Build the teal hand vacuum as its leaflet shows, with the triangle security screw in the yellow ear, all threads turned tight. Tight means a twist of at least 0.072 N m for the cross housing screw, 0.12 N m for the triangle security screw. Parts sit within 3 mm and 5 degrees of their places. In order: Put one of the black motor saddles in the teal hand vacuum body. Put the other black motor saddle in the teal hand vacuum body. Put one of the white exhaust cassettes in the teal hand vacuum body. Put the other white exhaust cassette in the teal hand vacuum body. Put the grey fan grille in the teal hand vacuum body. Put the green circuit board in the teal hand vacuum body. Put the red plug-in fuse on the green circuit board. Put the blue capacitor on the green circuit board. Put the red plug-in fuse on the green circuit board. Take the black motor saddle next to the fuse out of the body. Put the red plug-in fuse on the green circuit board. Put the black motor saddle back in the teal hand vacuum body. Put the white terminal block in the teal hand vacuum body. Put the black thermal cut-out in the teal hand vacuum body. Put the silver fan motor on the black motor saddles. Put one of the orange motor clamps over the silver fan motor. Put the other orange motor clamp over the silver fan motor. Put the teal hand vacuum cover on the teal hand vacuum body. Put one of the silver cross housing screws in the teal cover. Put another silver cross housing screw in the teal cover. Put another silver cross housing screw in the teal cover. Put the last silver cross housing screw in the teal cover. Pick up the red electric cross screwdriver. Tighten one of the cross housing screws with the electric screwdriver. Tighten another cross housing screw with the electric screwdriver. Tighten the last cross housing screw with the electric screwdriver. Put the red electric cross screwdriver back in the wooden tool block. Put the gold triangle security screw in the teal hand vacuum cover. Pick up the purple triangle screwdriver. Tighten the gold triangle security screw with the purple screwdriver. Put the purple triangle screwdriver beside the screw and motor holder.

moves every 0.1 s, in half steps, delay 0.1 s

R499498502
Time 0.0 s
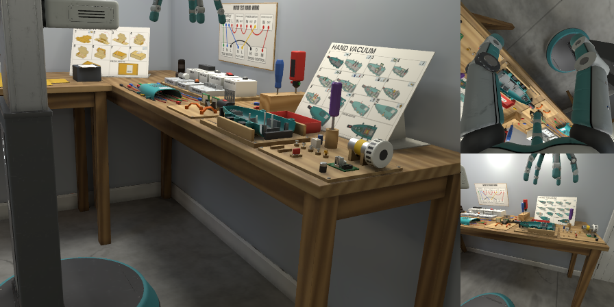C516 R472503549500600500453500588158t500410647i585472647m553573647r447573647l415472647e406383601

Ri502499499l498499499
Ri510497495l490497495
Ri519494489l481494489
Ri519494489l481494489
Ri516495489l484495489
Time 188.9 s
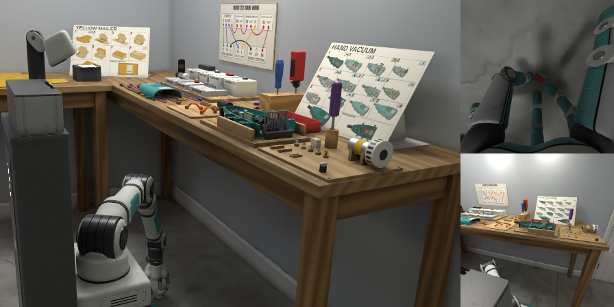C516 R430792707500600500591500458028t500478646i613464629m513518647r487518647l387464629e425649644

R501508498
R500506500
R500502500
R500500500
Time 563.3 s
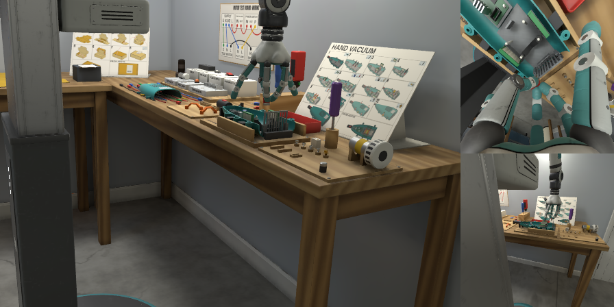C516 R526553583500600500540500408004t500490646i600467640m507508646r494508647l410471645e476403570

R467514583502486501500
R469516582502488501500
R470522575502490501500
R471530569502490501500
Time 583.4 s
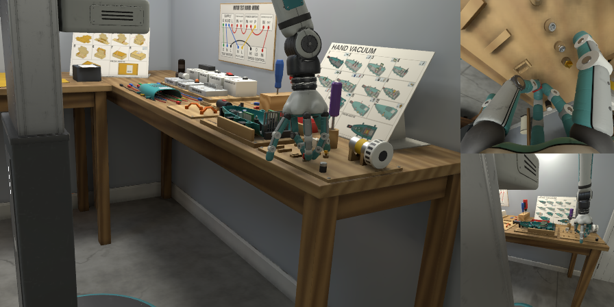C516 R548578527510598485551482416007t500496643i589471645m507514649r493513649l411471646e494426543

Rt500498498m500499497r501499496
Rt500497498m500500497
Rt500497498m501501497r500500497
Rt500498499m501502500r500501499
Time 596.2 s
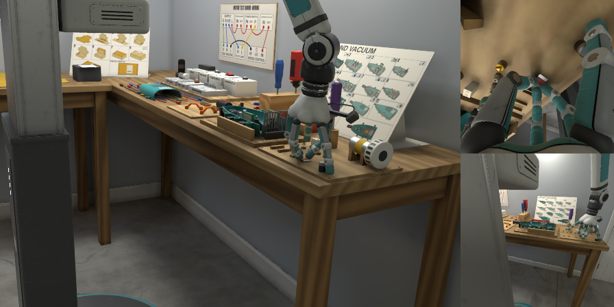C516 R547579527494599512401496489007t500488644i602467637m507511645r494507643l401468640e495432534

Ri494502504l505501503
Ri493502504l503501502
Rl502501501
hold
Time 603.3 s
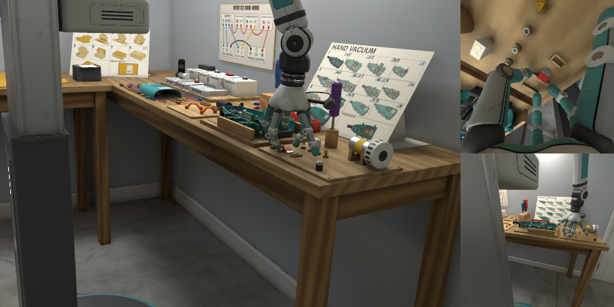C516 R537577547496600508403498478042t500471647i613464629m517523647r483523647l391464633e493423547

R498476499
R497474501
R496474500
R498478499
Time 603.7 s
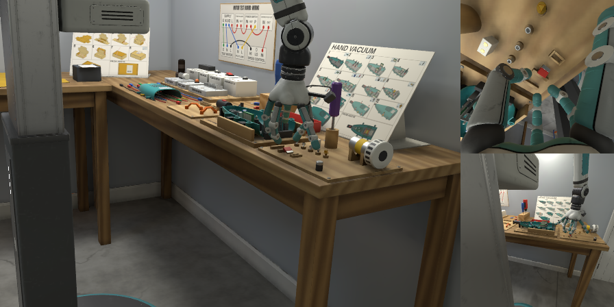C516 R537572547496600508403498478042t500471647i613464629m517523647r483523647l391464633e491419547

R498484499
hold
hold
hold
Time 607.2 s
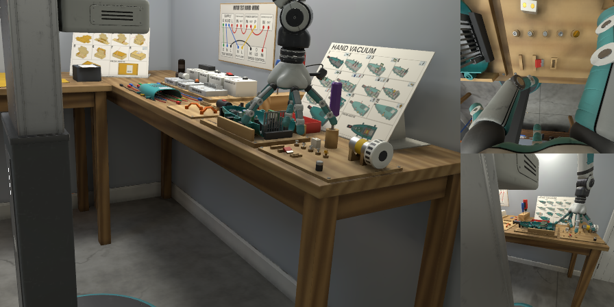C516 R535562541497600506472504404144t500490647i612464629m568593631r432593631l387463629e485412545

R495490485501426494500
R495490485500426496500
R495492485500424496500
R495494485500424496500
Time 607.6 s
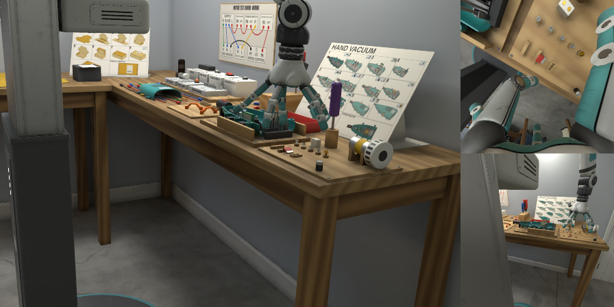C516 R535561537498600505528505404144t500490647i612464629m568593631r432593631l387463629e484411543

R497494486500426496500
R498496485499426497500
R499500486499426497500
R502506492500426496500
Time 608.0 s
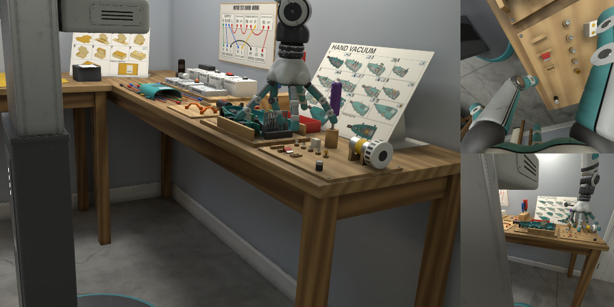C516 R535560534498600504576504435144t500490647i612464629m568593631r432593631l387463629e484411542

R504510498500424496500
R506512501499424497500
R506510506499426497500
R505510508499426497500
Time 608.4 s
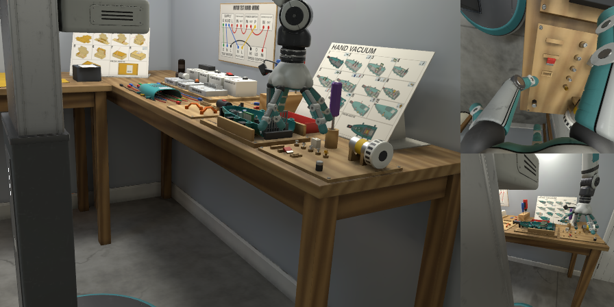C516 R536563534499600503599502486144t500490647i612464629m568593631r432593631l387463629e485413542

R503512507499424497500
R505512508499424497500
R505510508499426497500
R505510508499426497500
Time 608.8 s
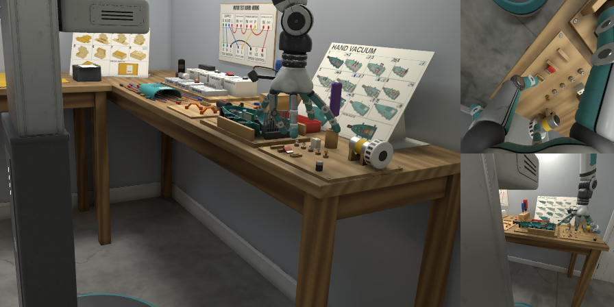C516 R538566536499600502591500542144t500490647i612464629m568593631r432593631l387463629e487415543

R504512509501426498500
R505512510501426498500
R505512510499426497500
R505512510499428497500
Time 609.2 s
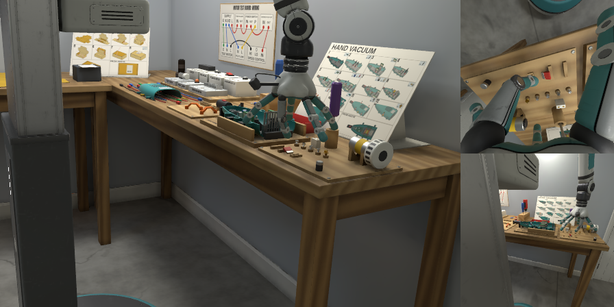C516 R539569538500600501554499584144t500490647i612464629m568593631r432593631l387463629e489418544

R505510510498432499500
R505510510498440499500
R504510509498446499500
R502508508499454497500
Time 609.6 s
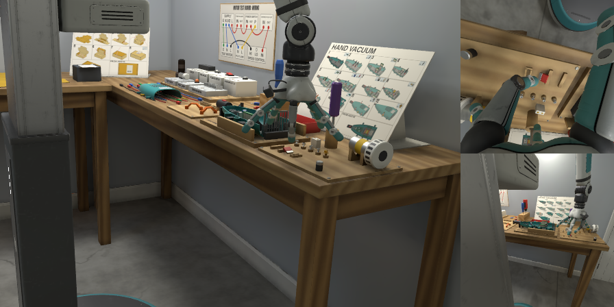C516 R541572540500600500510500599144t500490647i612464629m568593631r432593631l387463629e491420546

R503506507501464498500
R501506506500472500500
R501504506500480500500
R501502503500490500500
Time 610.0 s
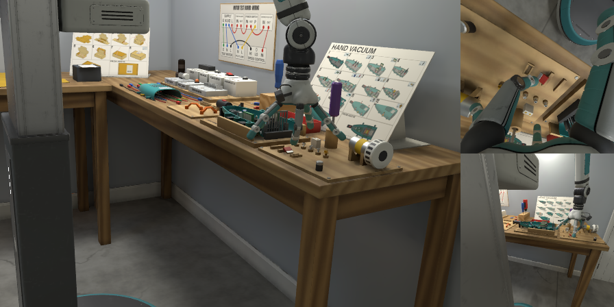C516 R542573542500600500487500599144t500490647i612464629m568593631r432593631l387463629e492421547

hold
hold
hold
R497510501l499500499
R497522501
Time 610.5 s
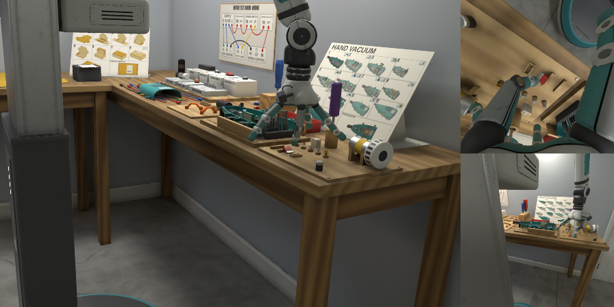C516 R542574542500600500486500599144t500490647i612464629m568593631r432593631l387463629e493422547

R497522501498498499500
R498516499l499500499
R498510499
R498506499l499499499
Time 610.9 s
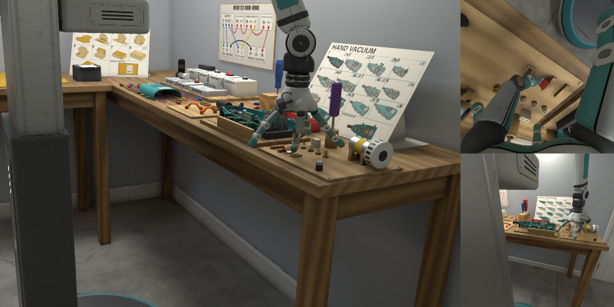C516 R541579542500600500485500599144t500490647i612464629m568593631r432593631l388464630e494426547

R497504501l499499499
R497502501l499499499
R497500501
R496500502t500499500l499500499
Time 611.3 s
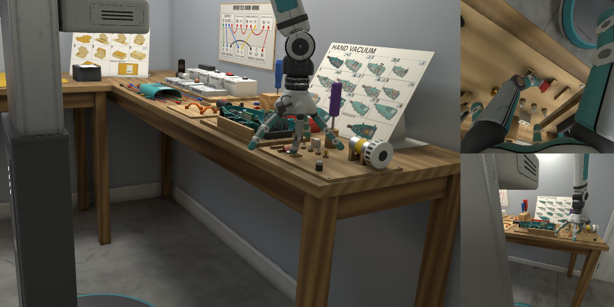C516 R541580542500600500485500599144t500490647i612464629m568593631r432593631l388463630e495426547

R495500504
hold
R495498504l499500499
Rl499500499
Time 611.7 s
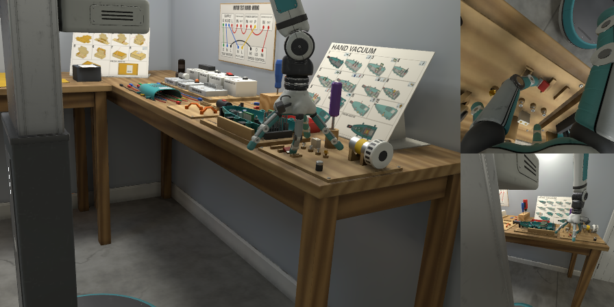C516 R541580542500600500485500599144t500490647i612464629m568593631r432593631l389464631e495426547

R498500503t500501500
R496500502t500501499l499500499
R495498504t500502499m499500500
R495498504t500501499l499499499
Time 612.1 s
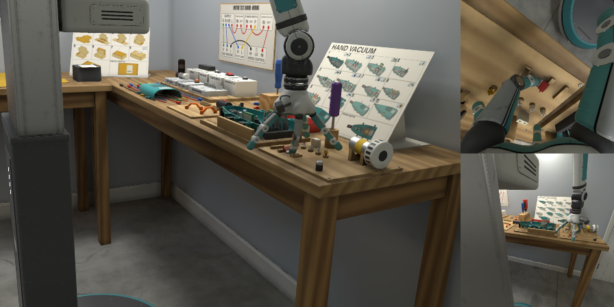C516 R541580543500600500485500599143t500490646i612464629m567592632r432593631l390465632e495426548

Rm499501500l499499499
Rm499501500
Rt500501499m500500501
Rm501500500
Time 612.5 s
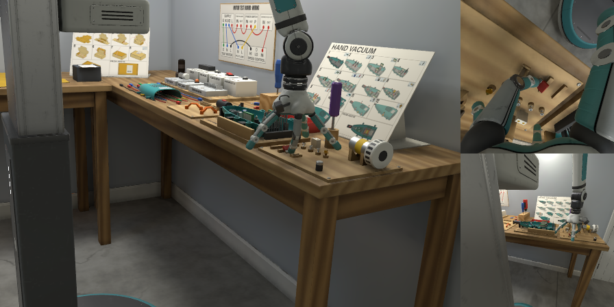C516 R540580543500600500485500599142t500491646i612464629m566592632r432593631l389464631e495426548

Rm502501499l499500499
R497500501t500501499
hold
R494500501l499500499
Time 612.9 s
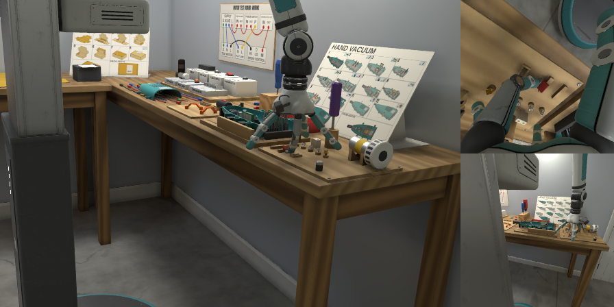C516 R540580544500600500485500599142t500493644i612464629m567593632r432593631l390464632e495426548

Rt500501499m501500499l499500499
Rl499500499
R496498500500500500500m502500499l499500499
Rl499500499
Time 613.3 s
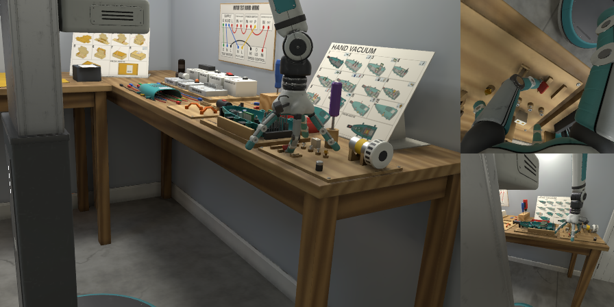C516 R540580544500600500486500599141t500494643i612464629m566592632r432593631l392465633e495426548

Rm502501498l499499499
Rl499499499
R498500499l499499499
R498502499m502501499
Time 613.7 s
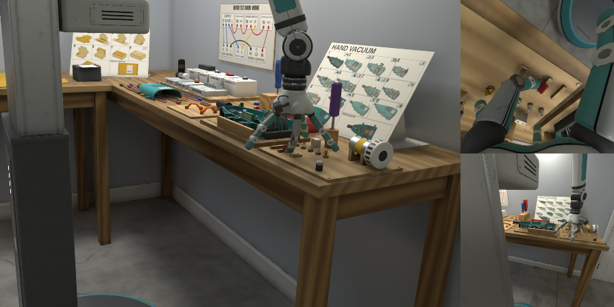C516 R540580544500600500486500599140t500494643i612464629m566592632r432593631l392465634e495426548

R498502499m502500500l499500499
R498502499m501499500
Rm502500499
Rl499500499
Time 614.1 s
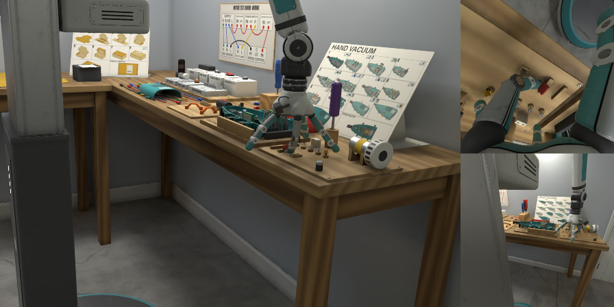C516 R540581543500600500486500599141t500494643i612464629m566592632r432593631l393465635e495426548

R497500501l499500499
Rt500500501l499500499
Rl499500499
Rl499499499
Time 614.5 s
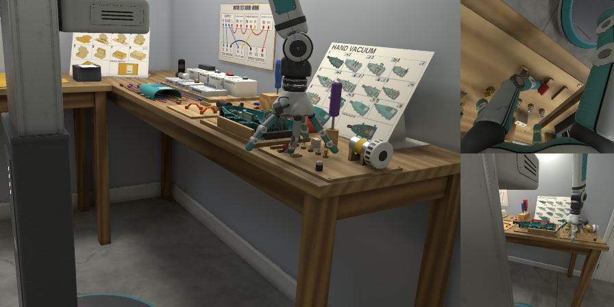C516 R540581543500600500486500599141t500494643i612464629m567593632r432593631l396466637e495426548

R496502502l499499499
Rl499499499
Rt500498501l499500499
hold
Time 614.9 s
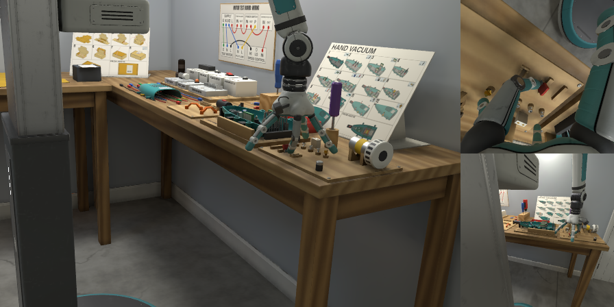C516 R540581544500600500486500599140t500495643i612464629m567592632r432593631l397466638e495426548

Rl499500499
Rl499500499
Rt500499500l499500499
R496502500l499500499
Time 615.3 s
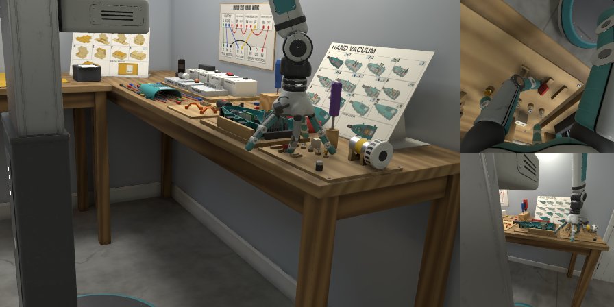C516 R540581544500600500486500599141t500494643i612464629m567592632r432593631l401468641e495426548

Rl499500499
Rt500499501l499499499
Rl499499499
Rt500500501l499499499
Rl499500499
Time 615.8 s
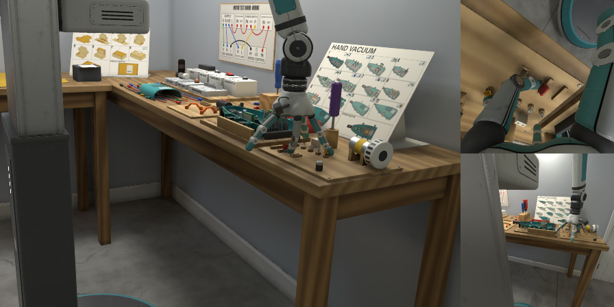C516 R540581544500600500486500599141t500494643i612464629m567593632r432593631l405469643e495426548

Rl499500499
Rl499500499
R494500501t500498501l499500499
Rl499500499
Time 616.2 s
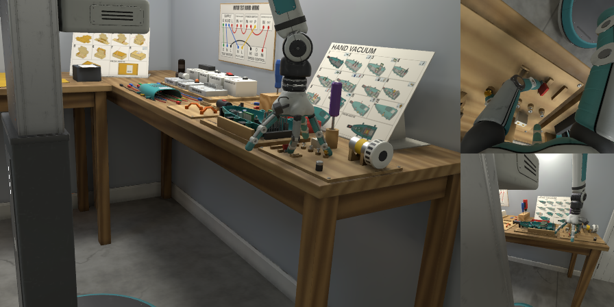C516 R540581543500600500486500599140t500495643i612464629m567593632r432593631l409470645e495426548

Rl499500499
Rt500498501
Rl499500499
hold
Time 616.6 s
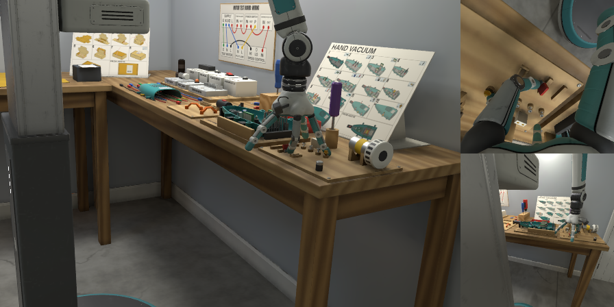C516 R540581544500600500486500599140t500494643i612464629m566592632r432593631l411471646e495426548

R496500500
R497500498
hold
hold
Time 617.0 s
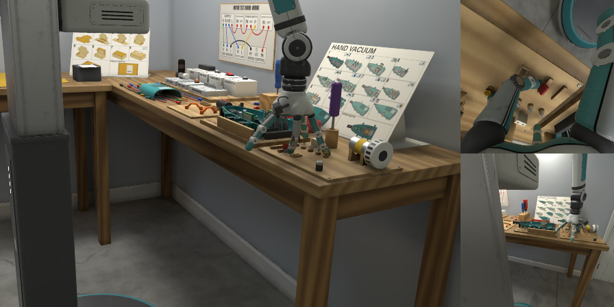C516 R540580543501600500486500599141t500494643i612464629m566592632r432593631l412472647e495426548

hold
hold
hold
R497500498
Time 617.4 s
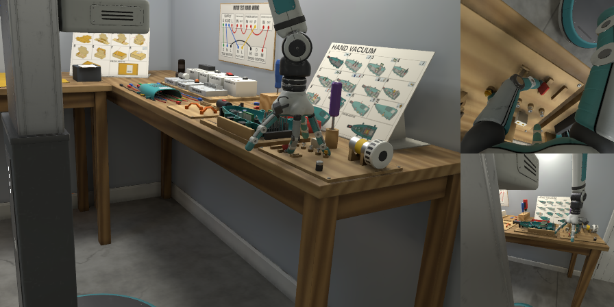C516 R540580543501600500486500599141t500494643i612464629m566593632r432593631l412472647e495426548

hold
hold
hold
R498500499
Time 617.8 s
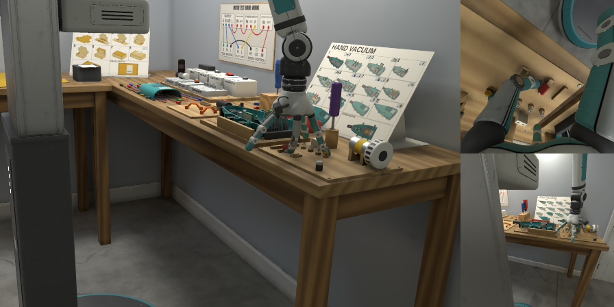C516 R540580543501600500486500599141t500494643i612464629m566593632r432593631l412472647e495426548

R499498497
Rt500501500l499499500
Rl499498500
R497500498t500501500m502501499
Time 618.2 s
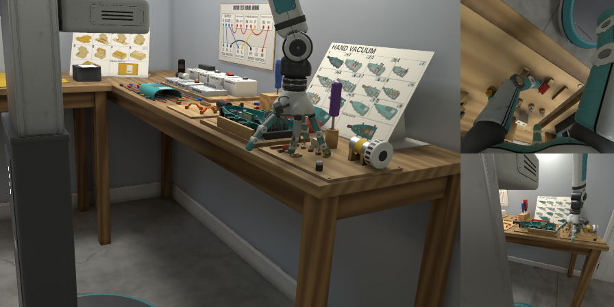C516 R540580543501600500486500599141t500494644i612464629m567593631r432593631l411472647e495426548

hold
Rl499499500
Rt500498500m502500499
R498498499500500500500
